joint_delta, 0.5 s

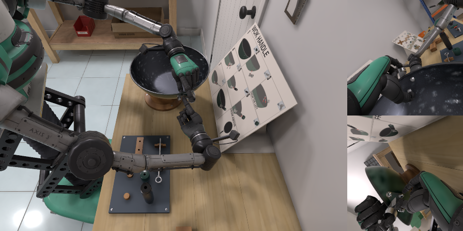R joints 43 25 -31 37 125 -93 52, 520 -144 111, -20 83 52, 24 56 -79, 7, tips 14 32 124, 15 63 126, 6 44 74, -10 41 66, -21 39 60. L joints 69 17 -79 71 122 -37 -64, 517 -147 144, 5 -49 -87, -8 87 -49, 43, tips 14 -10 124, 14 -91 125, 6 -45 63, -10 -43 56, -22 -42 51. Torso joints 304. Base. Camera 341 -603 646, 17 60 -78, 96 -29 -1

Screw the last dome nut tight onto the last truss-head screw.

R501500499500500502504493t501509500i501491500m500500500r500500500l500500500 L494500503501503501494485t505480498i501517501m500501501r500500500l500500500 B500500500
